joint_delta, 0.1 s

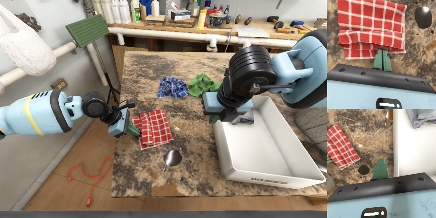R joints 134 44 -102 124 -90 81 -100, 442 -166 154, 21 0 -98, 1 -100 0, 0. L joints 103 47 -94 108 93 -54 -29, 475 117 21, 4 -50 -87, -100 -7 0, 2. Torso joints 424. Base. Head 0 47. Camera 184 0 482, 68 0 -73, 0 -100 0

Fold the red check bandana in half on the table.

R500500500500500500500502 L513507512504517482497499 B500500500 E500501
